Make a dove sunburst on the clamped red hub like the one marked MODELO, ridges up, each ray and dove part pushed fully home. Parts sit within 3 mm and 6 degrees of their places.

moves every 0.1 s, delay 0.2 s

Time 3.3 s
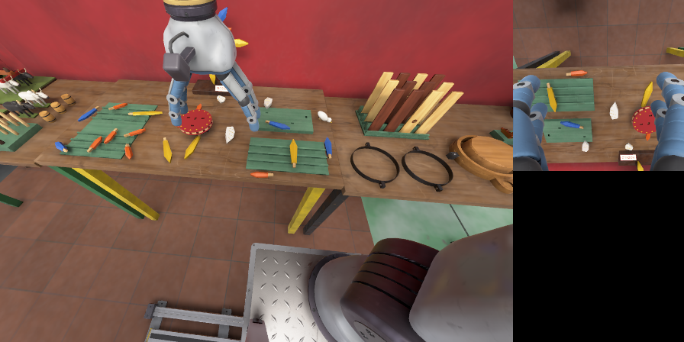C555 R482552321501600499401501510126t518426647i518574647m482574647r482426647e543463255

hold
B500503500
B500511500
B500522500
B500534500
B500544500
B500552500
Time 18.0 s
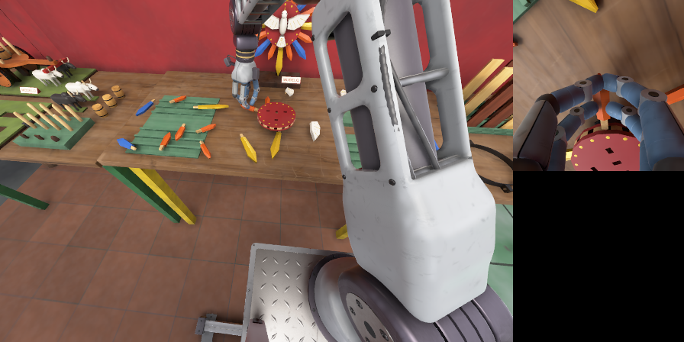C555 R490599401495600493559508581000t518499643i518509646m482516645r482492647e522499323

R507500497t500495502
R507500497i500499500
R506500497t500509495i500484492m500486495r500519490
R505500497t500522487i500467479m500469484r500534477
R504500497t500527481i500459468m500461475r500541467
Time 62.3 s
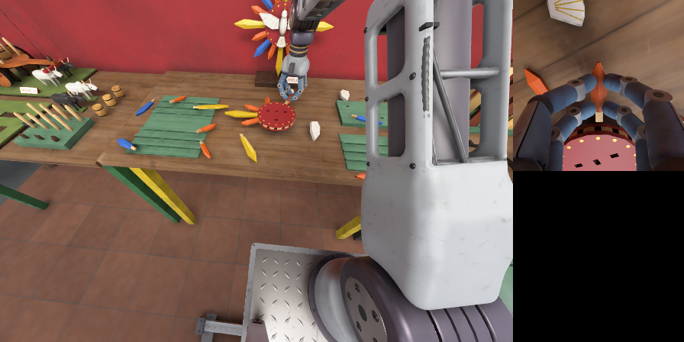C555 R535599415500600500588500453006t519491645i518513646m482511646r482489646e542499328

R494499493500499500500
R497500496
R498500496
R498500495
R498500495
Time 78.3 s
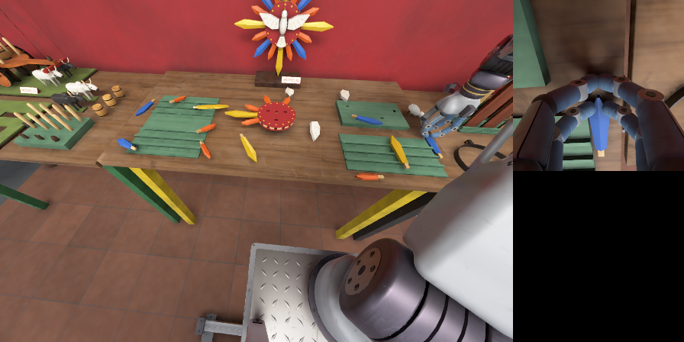C555 R660609373499600500599501486000t518494646i518505645m482510645r482491645e605503310

R502500519m500501501r500499501
R503500520
R503500518t500498501i500501501m500504502r500497502
R502501513t500502501i500499501m500500502r500500502
R501499508i500498501m500498502r500502502
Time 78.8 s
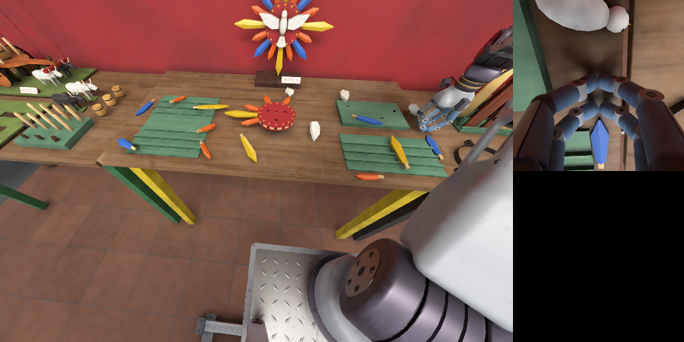C555 R661610382499600500599501486000t518493646i518506646m482509645r482492645e606510316

R501500504t500504500i500497500r500504500
R500500502t500501500i500498500m500497500r500503500
Rt500505498i500492497m500494497r500506497
hold
hold
R500497500t500500499i500499498m500500499r500500499
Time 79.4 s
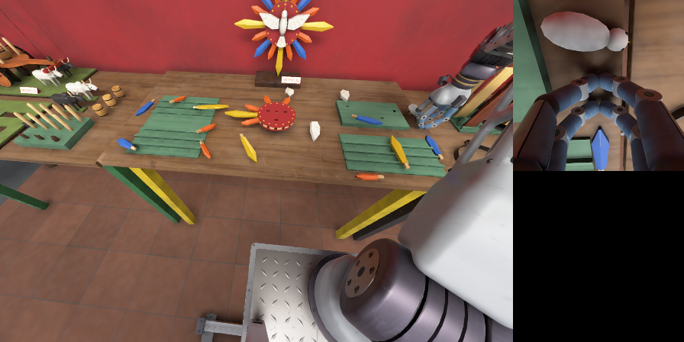C555 R662610385499600500599501486000t518494647i518506647m482507646r482494646e606512317

R500492500t500491499i500509499m500509500r500490500
R501483500t500485499i500516499m500515500r500485500
R501476500t500486500i500515500m500514501r500485501
R500472499
R500474499m500504500
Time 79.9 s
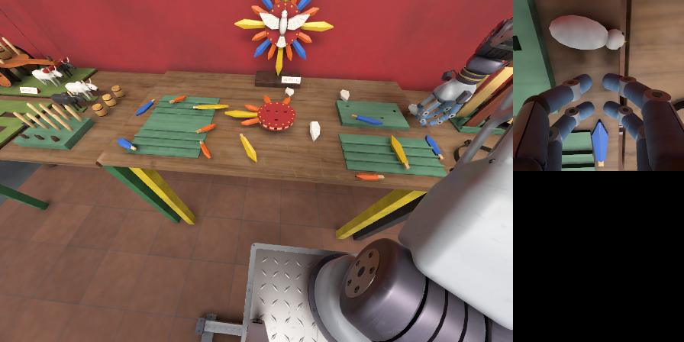C555 R662602385499600500599501486024t518479646i518520646m482520647r482480646e605509316

R500483500
hold
hold
hold
R500491491500500501500t500496500i500504500m500504500r500497500
R500484480500500503500r500496500
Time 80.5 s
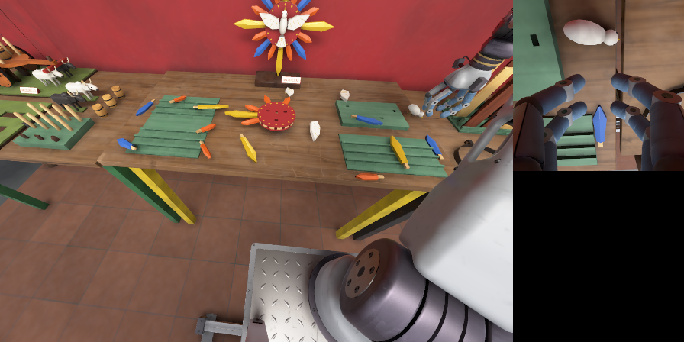C555 R662596385499600500599501486028t518478647i518522646m482522646r482477647e604507314

R499485462500500505500
R498496451500500507500
R498504454501501506500
R498511468500501504500
R498509483500500502500
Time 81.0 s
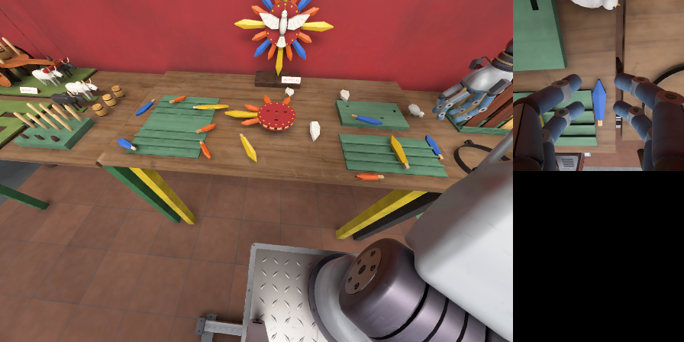C555 R661591368492600501599509485036t518474647i518526646m482526646r482474647e604496303

hold
hold
hold
R500502499t500502500i500498500m500498500r500502500
R499503498t500505500i500495500m500495500r500505500
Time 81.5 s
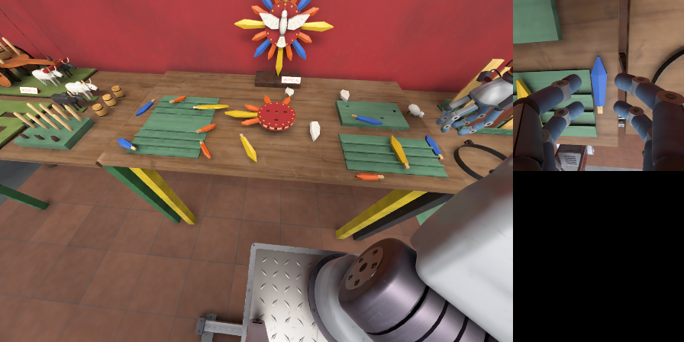C555 R660594361489599502598511485036t518474647i518526646m482526647r482474647e604495300

R498505497500500499500r500505500
R497506496500500497500t500505500i500495500m500495500r500505500
R497507496500500497500t500505500i500495500m500495500r500505500
R498507496500500497500t500505500i500495500m500495500r500505500
R498507496500500497500t500505500i500495500m500495500r500505500
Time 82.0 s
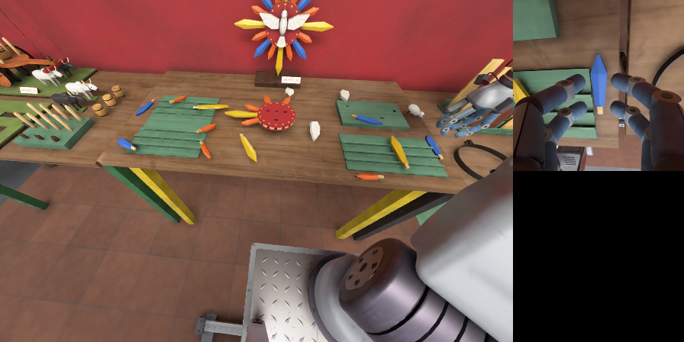C555 R659596360491600501599509485025t518480647i518521646m482521646r482479647e603493300

R497507497500500497500t500505500i500495500m500495500r500505500
R498508498500500497500t500505500i500495500m500495500r500505500
R498509498t500505500i500495500m500495500r500506500
R499508498500500498500t500505500i500495500m500495500r500506500
R499508498t500505500i500495500m500495500r500506500
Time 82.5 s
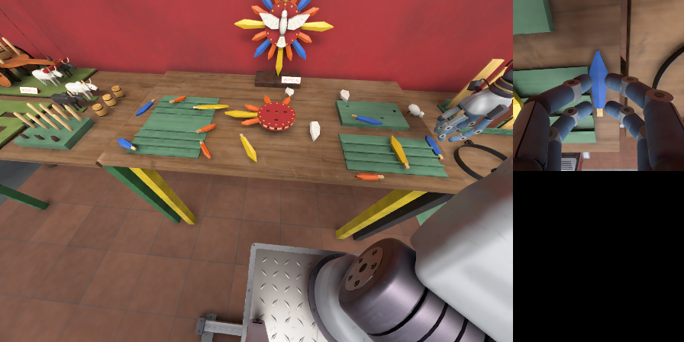C555 R658601358497600501599504485010t518488647i518514647m482513647r482486647e601492299

R499508499t500505500i500495500m500495500r500506500
R499509499t500504500i500495500m500495500r500505500
R500509500t500501500i500498499m500498499r500503499
R500508500t500506497i500491496m500491496r500510496
R500507500t500507497i500490496m500491496
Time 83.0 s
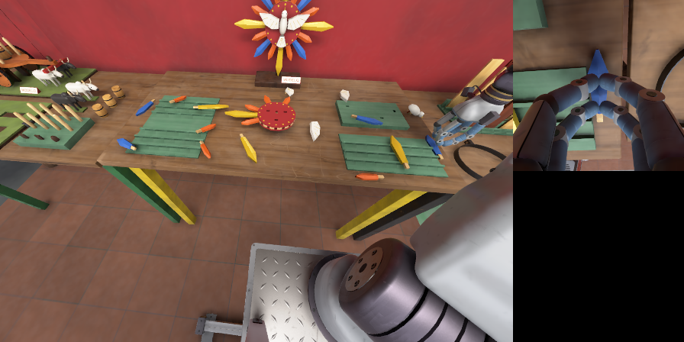C555 R658605358498600501599502485000t518494647i518508647m482507647r482493647e602493300

R500505501t500505498i500493497m500493497r500508497
R501503505t500504499i500495498m500494498r500505498
R501501511
R502501517
R503501522t500503498m500495498
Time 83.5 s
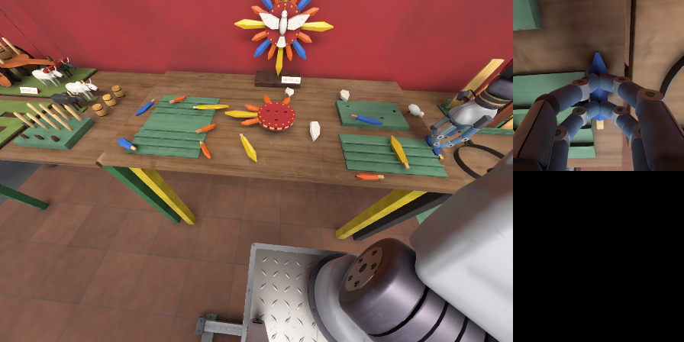C555 R658608359498600501599502485000t518495647i518507647m482507646r482495647e603495302

R504501524
R503501524
R503501522i500495498
R502501518
R502501513r500505498
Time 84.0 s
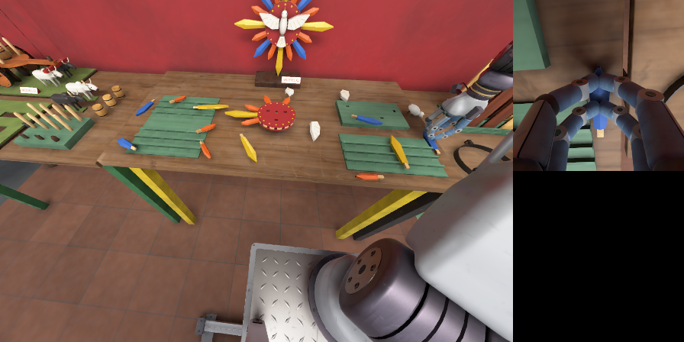C555 R660608370498600501599502485000t518494646i518507647m482507646r482495647e605502309

R501501509
R501501505m500496498r500504498
hold
Ri500496498
Rt500503498
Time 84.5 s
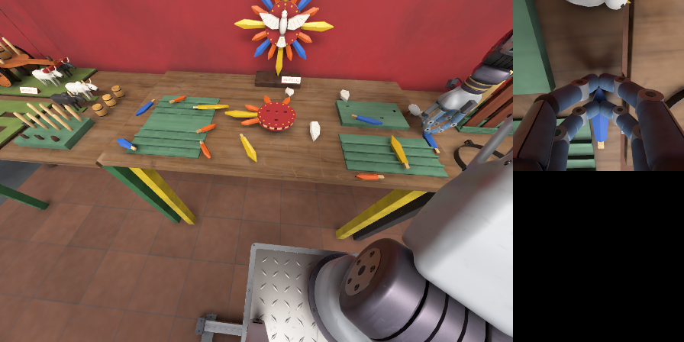C555 R660608376498600501599502485000t518494646i518507646m482507646r482494647e605504311

R500499500t500502499r500504498
R500491500t500495500i500503500m500503500r500497499
R500481500t500484501i500515501m500515501r500484501
R500469499500500499500t500477500i500523500m500523500r500476500
R501465499499500498500t500481500i500520500m500520500r500478500
R502476498r500487500
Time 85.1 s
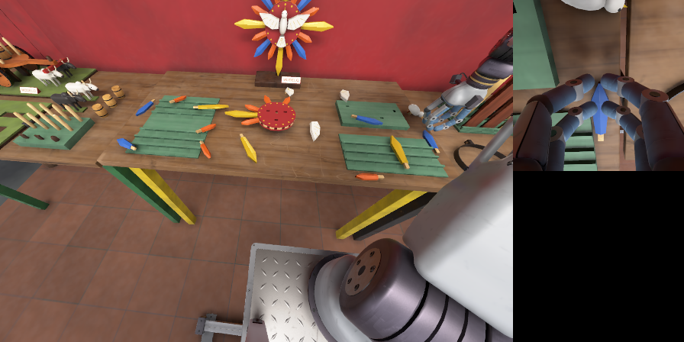C555 R661598375499600501599501485030t518476647i518522647m482523647r482478647e604501309

R503493497r500495500
R502501498499500500500
hold
R500501500t500501500i500499500m500499500r500501500
hold
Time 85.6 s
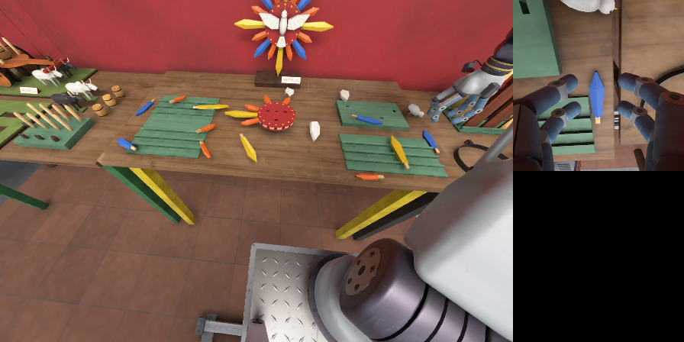C555 R661594375500600500599500485044t518470647i518530647m482530646r482470647e602500308

hold
hold
R498512497t500503500i500497500m500497500r500503500
R497525495t500504499i500495499m500495499r500506499
R497533495500500501500t500501500i500499500m500499500r500501500
R498532496t500502500i500498500m500498500r500503500
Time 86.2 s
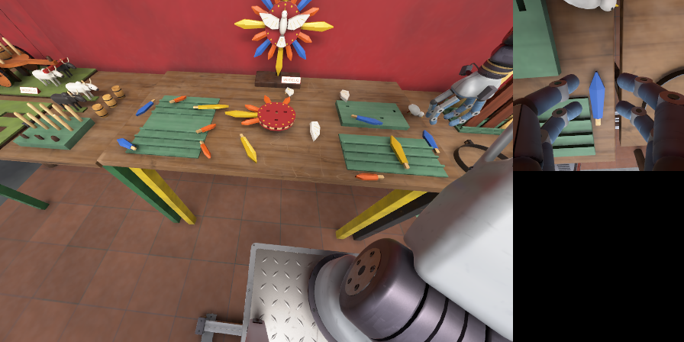C555 R661600373500600500599500485038t518473646i518527646m482528646r482473647e603500309

R499523498t500500501i500500501m500500501r500499501
R499512499r500499500
R499505500r500499500
hold
hold
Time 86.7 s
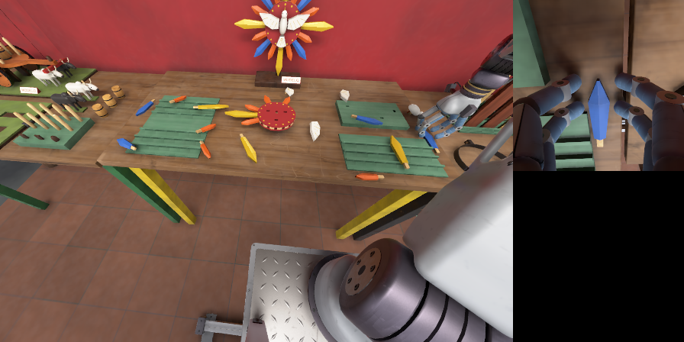C555 R660610372499600500599501485037t518474647i518527647m482527647r482473647e605503310

hold
Rt500505500i500496500m500496500r500504500
Rt500506500i500494500m500494500r500505500
Rt500506500i500494500r500505500
Rt500506500i500494500m500494500r500505500
Rt500506500i500494500m500494500r500505500
Rt500506500i500494500m500494500r500505500
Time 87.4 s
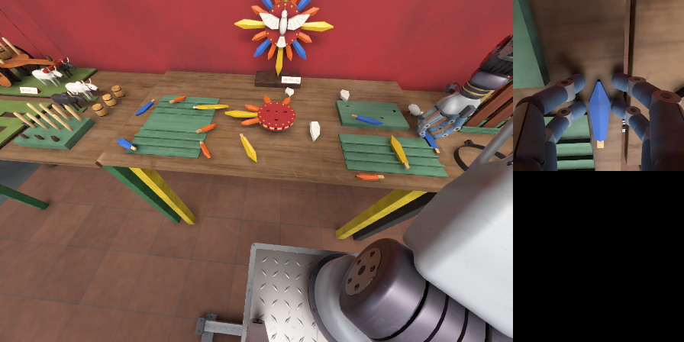C555 R660610372499600500599501485023t518481647i518520647m482521647r482479647e605503310

Rt500506500i500494500m500499500r500501500
Rt500506499i500494499m500500499
Rt500506499i500494499r500500499
Rt500505500i500494500
Rt500504500i500495500
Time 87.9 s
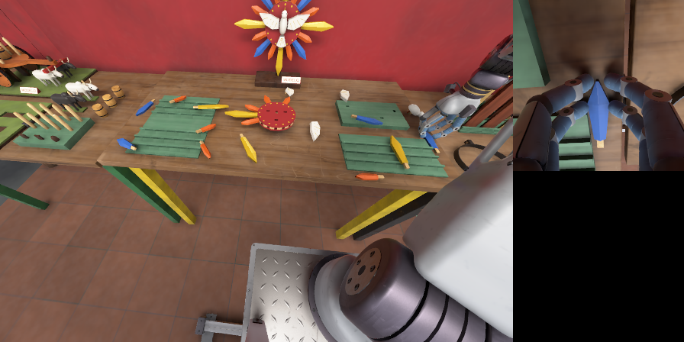C555 R660610372499600500599501485005t518490646i518512646m482520647r482479647e605503310

Rt500504500i500495500
Rt500502499i500497499m500495499r500504499
Rt500507497i500490495m500488496r500512497
Rt500506497i500491495m500489496r500510497
Rt500504498i500493497m500492498r500508498
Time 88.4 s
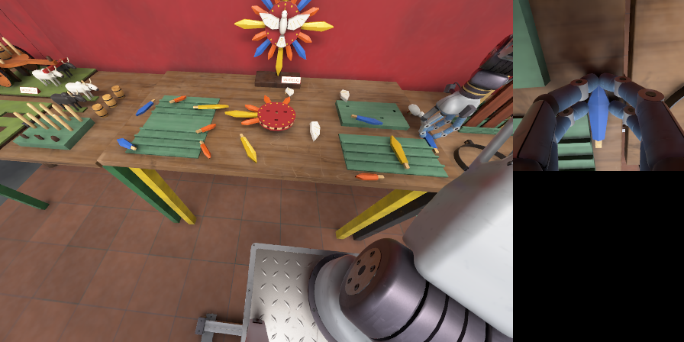C555 R660610372499600500599501485000t518494646i518507646m482518646r482481646e605503310

R501502502t500503498m500495498r500506498
R501501507t500504498i500493497m500493498r500506498
R502501511t500506497i500492496m500492497r500508497
R502501514t500507497i500490495m500491497r500509497
R502501513t500508496i500489494m500490496r500511496
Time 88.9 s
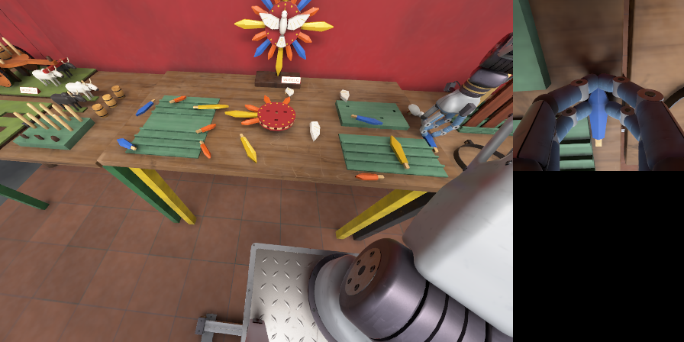C555 R661609376499600500599501485000t518494646i518506646m482515645r482484645e605505312

R501501510
R501501506t500509495i500487493m500488495r500512495
Rt500511494i500485492m500486494r500514494
R500501501i500484492m500484494r500516494
Rt500512494m500484493r500516493
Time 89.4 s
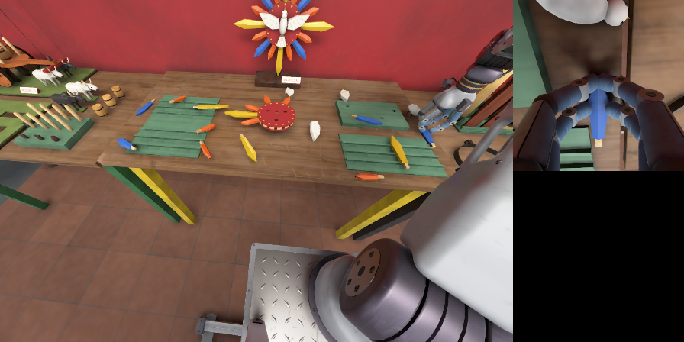C555 R661609379499600500599501485000t518495645i518505645m482515645r482484645e606508314

hold
Rt500511494
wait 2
Rt500509496i500486494m500487495r500513495
Rt500505497i500493496m500492497r500508497
Rt500497499i500500498m500497498r500503498
Rt500484501i500515501m500507501r500494501
Rt500477501i500524502m500513501r500488501
Rt500480501i500523502m500515502r500486502
Ri500514501m500510501
Ri500505500m500504500r500496500
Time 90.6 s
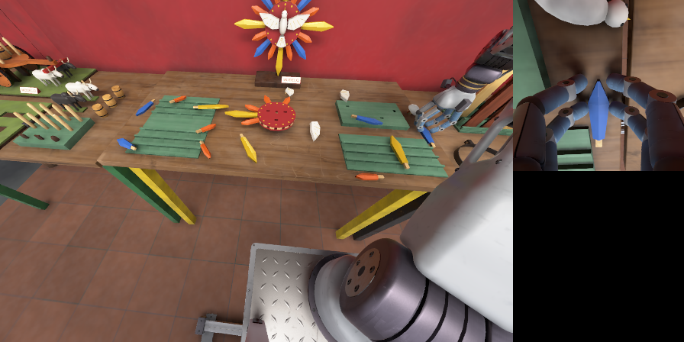C555 R661610379499600500599501485035t518473646i518525647m482525646r482475646e606508314

Rm500501500r500499500
hold
Rt500501500i500499500
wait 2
R500489500
R500477499
R499464494
R498461489500500499500
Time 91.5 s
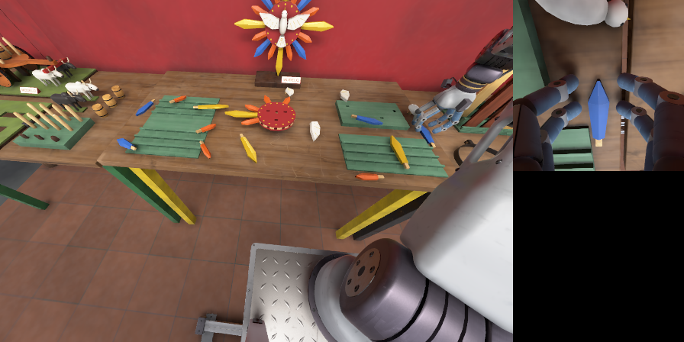C555 R661605379499600500599501485042t518471646i518529647m482529646r482471647e605506313

R497474485
R497493485
R499501490
hold
hold
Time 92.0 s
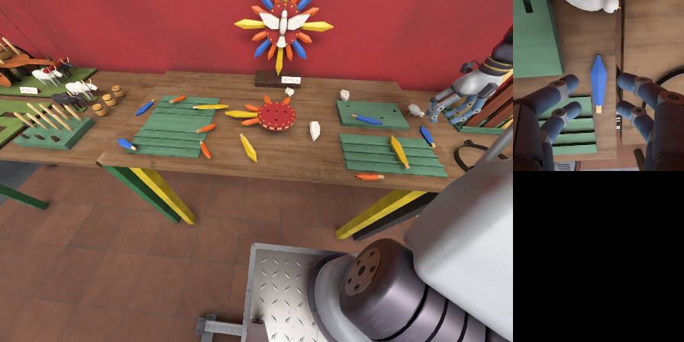C555 R660595373500600500599500485042t518471646i518529647m482529646r482471647e601498307

hold
R499513499500501500500t500501500i500499500m500499500r500501500
R498526497500502500500t500502500i500495499m500496499r500504499
R499533497500502500500t500507499i500489498m500490498r500511498
R500530498500502499500t500501500i500498500m500499500r500502500
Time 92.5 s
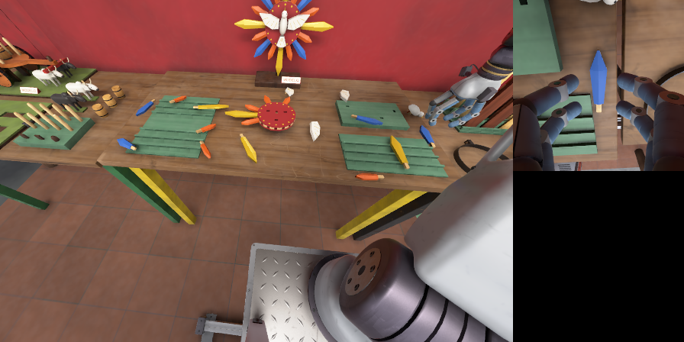C555 R660600372500600500599500484040t518472646i518528647m482528646r482472646e602499308

R500523499i500503501m500502501r500497501
R499513500t500497501r500495501
hold
hold
R501500500m500501500
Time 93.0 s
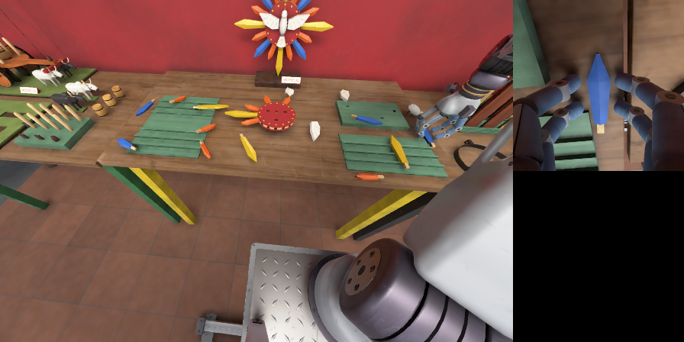C555 R659610372501600500598499482039t518472647i518527647m482527647r482473647e604502310

hold
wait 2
Rt500504500i500496500m500496500r500503500
Rt500505500i500494500m500495500r500505500
Rt500505500m500495500
Rt500505500i500494500m500495500r500505500
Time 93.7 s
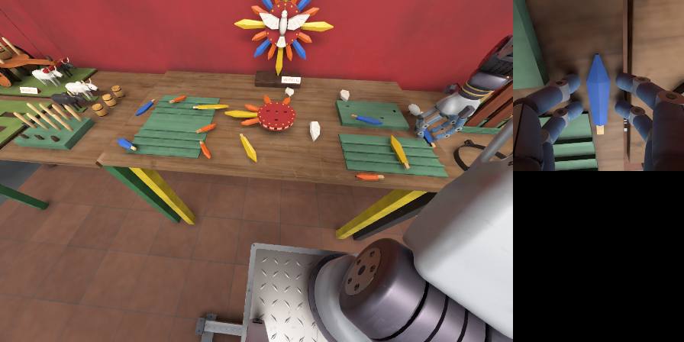C555 R660610372501600500598499482033t518475647i518525647m482525647r482475647e604502310

Rt500505500i500494500m500495500r500505500
Rt500505500i500494500m500495500r500505500
Rt500501500i500499500m500495500r500505500
Rm500495500r500505500
Rt500500499m500495500r500505500
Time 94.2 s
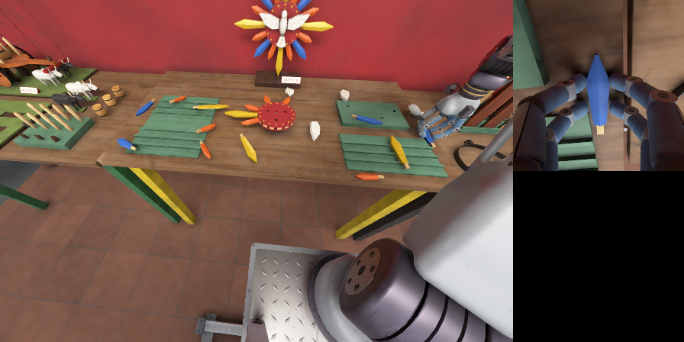C555 R660610372501600500598499482023t518480647i518519647m482519647r482481647e604502310

Rt500507497i500490496m500492497r500508497
Rt500510497i500486495m500489496r500511496
Rt500507499i500490497m500492497r500508497
R499499500t500504499m500494498
R499495500t500503499i500493498m500494498r500506498
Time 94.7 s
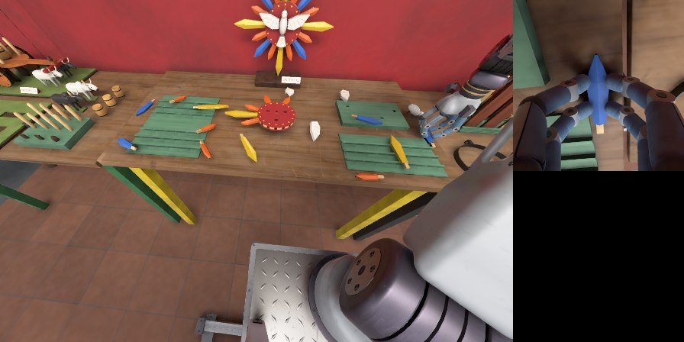C555 R660609372501600500598499482012t518486645i518514645m482513645r482486646e604502310

R497483500t500504498i500492497m500493497r500508497
R494468501500499500500t500505498i500491496m500491496r500509496
R481464505500498500500t500506498i500490496m500490496r500510496
R462473511500497500500t500507497i500488495m500489495r500512495
R447485515500494500500t500508497i500487495m500488495r500513495
